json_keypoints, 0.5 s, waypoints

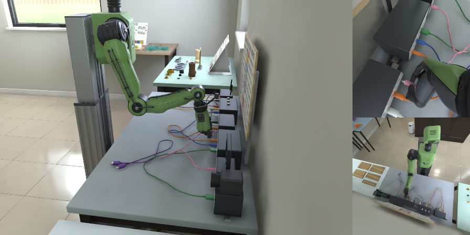R 524 -182 34, 36 52 -78, -11 -80 -58, 0, tips 17 35 106, 20 56 108, 6 45 62, -10 43 55. Base. Camera 400 -1417 663, -4 91 -41, 100 4 0
{"arm": {"points": [481.7, -243.8, 127.6, 525.6, -173.7, 40.0, 523.2, -189.9, 28.2], "thumb": [17.2, 35.4, 105.7], "index": [19.7, 56.1, 107.8], "middle": [6.3, 45.1, 61.8], "ring": [-10.3, 43.4, 54.7]}, "base": [0.0, 0.0, 0.000]}

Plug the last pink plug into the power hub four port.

{"arm": {"points": [488.7, -244.7, 127.0, 532.7, -174.7, 39.5, 530.4, -190.7, 27.8], "thumb": [18.8, 43.7, 101.5], "index": [20.6, 47.8, 102.6], "middle": [6.3, 45.1, 61.7], "ring": [-10.3, 43.0, 55.1]}}
